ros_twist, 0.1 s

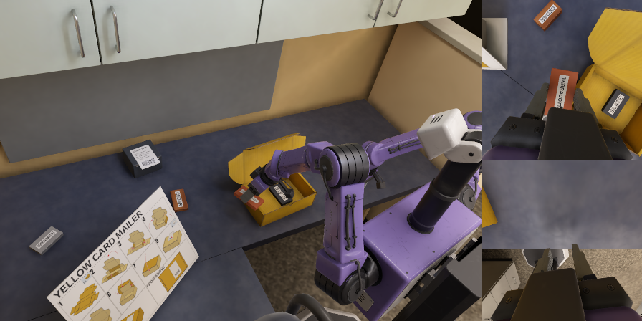R 359 -239 71, 0 0 -100, 1 -100 0, 40. L 505 176 157, 34 20 -92, 28 -95 -11, 51. Base. Camera -123 793 1188, 53 -47 -71, -57 -81 11

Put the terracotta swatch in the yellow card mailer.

right_twist: {linear: {x: 0.000, y: 0.000, z: 0.000}, angular: {x: 0.00, y: 0.00, z: 0.00}}
right_gripper: {position: 0.040}
left_twist: {linear: {x: 0.031, y: -0.257, z: -0.089}, angular: {x: -0.30, y: 0.09, z: -0.76}}
left_gripper: {position: 0.042}
cmd_vel: {linear: {x: 0.000, y: 0.000}, angular: {z: 0.00}}
